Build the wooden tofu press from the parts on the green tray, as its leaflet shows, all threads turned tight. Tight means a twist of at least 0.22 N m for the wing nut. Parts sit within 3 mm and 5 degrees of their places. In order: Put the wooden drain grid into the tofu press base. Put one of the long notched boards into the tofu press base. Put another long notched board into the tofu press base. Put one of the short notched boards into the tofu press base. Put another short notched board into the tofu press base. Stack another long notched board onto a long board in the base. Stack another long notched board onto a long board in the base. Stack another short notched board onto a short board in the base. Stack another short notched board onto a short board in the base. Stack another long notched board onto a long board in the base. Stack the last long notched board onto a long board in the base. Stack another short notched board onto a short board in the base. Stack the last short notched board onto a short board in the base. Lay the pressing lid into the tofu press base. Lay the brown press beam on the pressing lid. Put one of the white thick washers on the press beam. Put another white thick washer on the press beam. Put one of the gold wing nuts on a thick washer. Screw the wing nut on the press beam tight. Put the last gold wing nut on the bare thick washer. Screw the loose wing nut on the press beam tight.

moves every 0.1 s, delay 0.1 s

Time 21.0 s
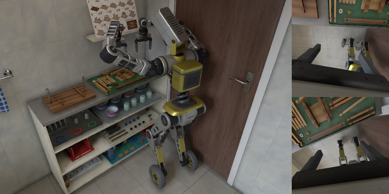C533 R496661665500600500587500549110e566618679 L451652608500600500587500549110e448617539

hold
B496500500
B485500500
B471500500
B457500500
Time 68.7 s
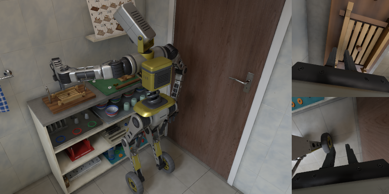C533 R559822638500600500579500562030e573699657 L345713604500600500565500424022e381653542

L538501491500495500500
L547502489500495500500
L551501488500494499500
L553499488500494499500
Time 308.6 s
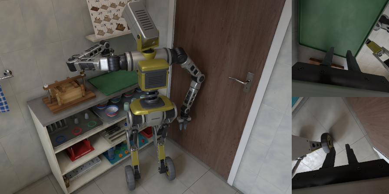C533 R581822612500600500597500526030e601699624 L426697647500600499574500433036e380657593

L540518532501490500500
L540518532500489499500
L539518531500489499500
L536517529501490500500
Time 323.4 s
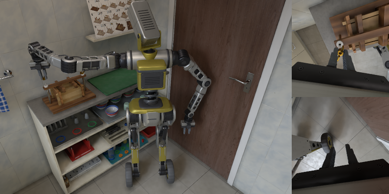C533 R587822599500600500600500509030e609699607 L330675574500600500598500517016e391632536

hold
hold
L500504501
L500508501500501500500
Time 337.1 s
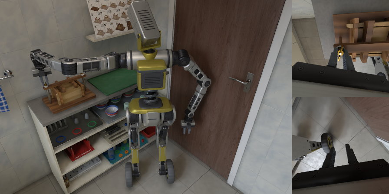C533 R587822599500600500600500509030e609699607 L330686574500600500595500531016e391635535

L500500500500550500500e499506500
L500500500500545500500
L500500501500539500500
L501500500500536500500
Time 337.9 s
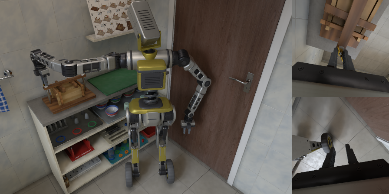C533 R587822599500600500600500509030e609699607 L330686574500600500573500431015e391637535

hold
L500500500500502500500
L500500500500507500500
L500500500500512500500
L500500500500510500500
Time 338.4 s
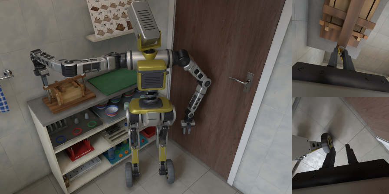C533 R587822599500600500600500509030e609699607 L330686574500600500568500427015e391637535

hold
hold
L500500500500502500520
hold
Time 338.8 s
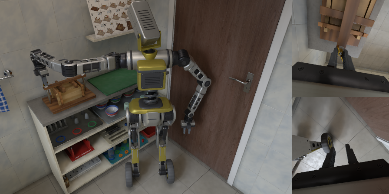C533 R587822599500600500600500509030e609699607 L330686574500600500564500423016e391637535

L500500500500501500500
hold
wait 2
L500491500
L501482500
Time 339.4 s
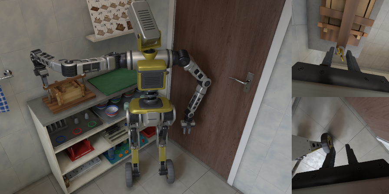C533 R587822599500600500600500509030e609699607 L330686574500600500563500423036e391637535

L502480499
L503483496
L508488489
L515491481
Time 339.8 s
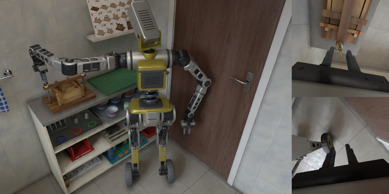C533 R587822599500600500600500509030e609699607 L331678573500600500563500423036e391635535

L523490472
L528490466
L528490465
L526491469
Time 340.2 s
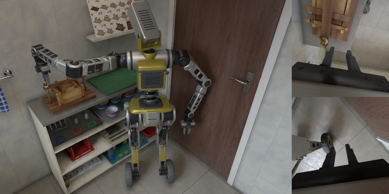C533 R587822599500600500600500509030e609699607 L342674560500600500563500423036e400634525

L520494476
L513496483
L506498492
hold
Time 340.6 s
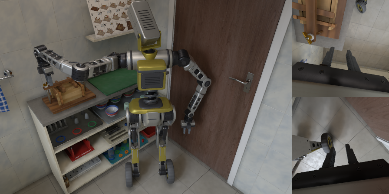C533 R587822599500600500600500509030e609699607 L349672551500600500563500423036e410634517

L500500500
hold
hold
hold
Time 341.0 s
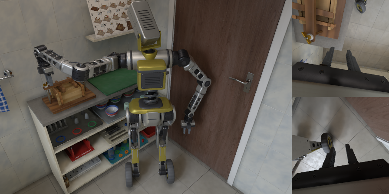C533 R587822599500600500600500509030e609699607 L350671551500600500563500423036e411634517

hold
hold
hold
hold
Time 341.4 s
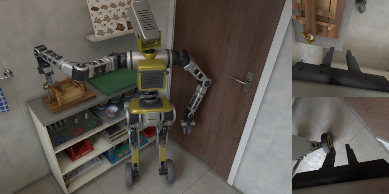C533 R587822599500600500600500509030e609699607 L350671551500600500563500423036e411634517

done
